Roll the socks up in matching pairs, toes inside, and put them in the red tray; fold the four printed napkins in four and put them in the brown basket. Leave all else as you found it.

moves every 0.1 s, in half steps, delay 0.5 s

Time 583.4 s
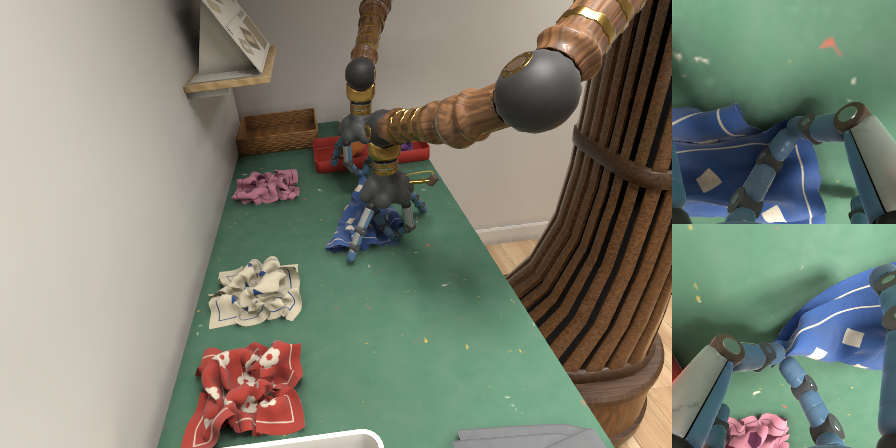C531 R503641551493600500428495431000t500488676i616500677m500507673r384500677e540524639 L516656488501600499568499427000t500518674i635500667m500505667r366500667e563547404

Lt500497502m500500504
Lt500489497i496500503m500504494r502500501
Lt500483492i492500506m500514485r506500505
Lt500480489i492500506m500521480r508500506
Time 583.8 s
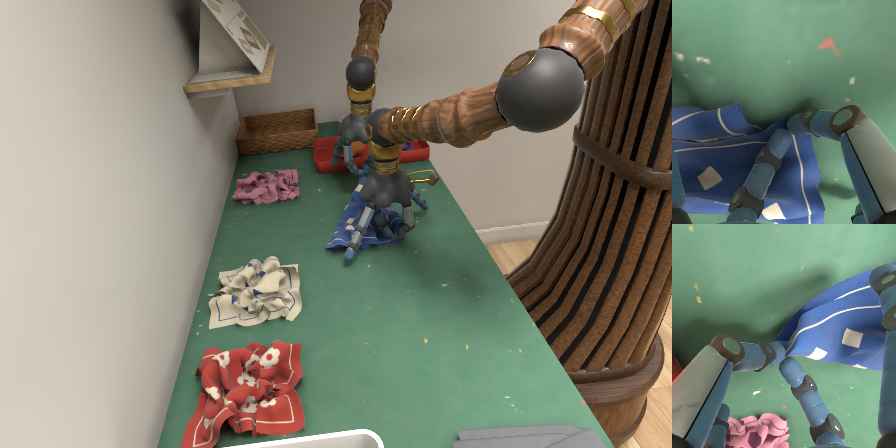C531 R503641551493600500428495431000t500488676i616500677m500507673r384500677e540524639 L516656488500600500568499427000t500519676i645500658m500500676r355500658e563547404

Li492500506m500522482r508500506
Lt500484491i492500506m500522483r508500506
Li492500505r508500505
Li492500505r508500505
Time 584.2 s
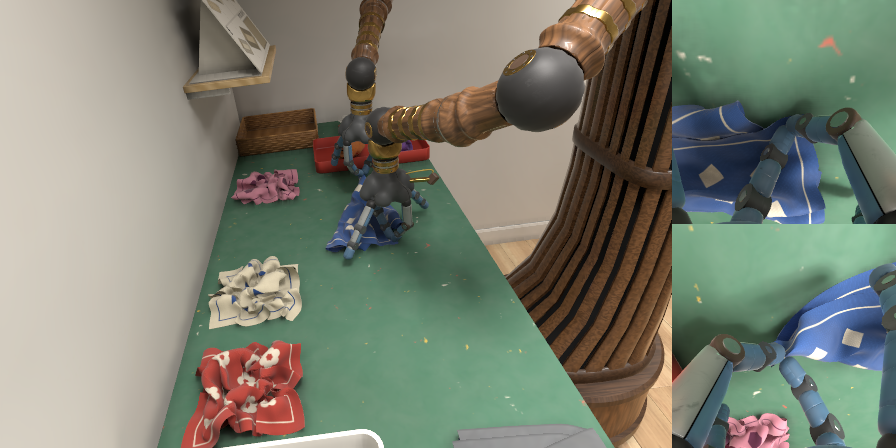C531 R503641551493600500428495431000t500488676i616500677m500507673r384500677e540524639 L516655488501600499568499427000t500515677i642500661m500501676r357500660e563547404

Li492500505r508500505
L500508502t500485491m500520484
L500504502t500494495i503500498m500506492r497500498
L500500502t500507500i515500490m500484501r486500490
